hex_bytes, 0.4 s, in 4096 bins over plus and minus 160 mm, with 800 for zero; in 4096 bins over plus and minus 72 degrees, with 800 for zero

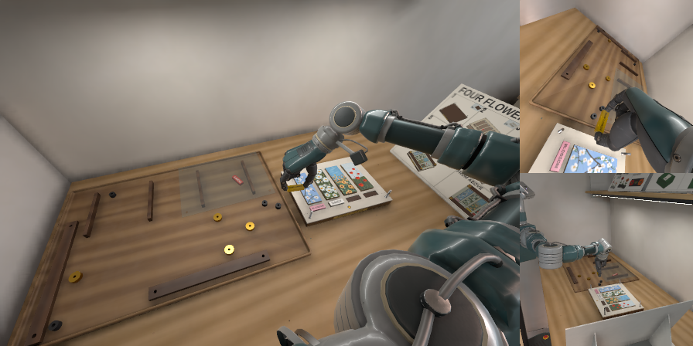R 100 447 377, 0 100 -1, -99 0 -16, 28, tips 15 17 124, 15 75 125, 6 45 63, -10 43 56, -22 42 51. Base. Head -38 46. Camera 560, 0 72 69, 100 0 0

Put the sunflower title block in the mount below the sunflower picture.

8632B28238027F97ADDD9800800800800800800800800800800800800800800800800800800800800
